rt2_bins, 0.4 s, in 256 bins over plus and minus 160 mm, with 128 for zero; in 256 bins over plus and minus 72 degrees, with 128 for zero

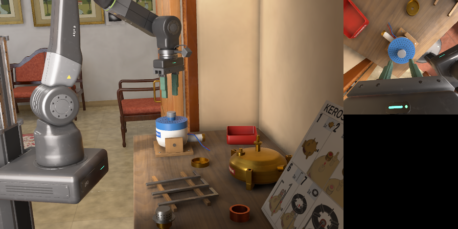R 365 247 1052, 0 0 -100, -48 -88 0, 44. Base. Camera 665 -1116 1325, -21 95 -24, 98 20 -4

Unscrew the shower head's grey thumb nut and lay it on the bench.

0 130 124 86 128 128 128 153 128 128 128
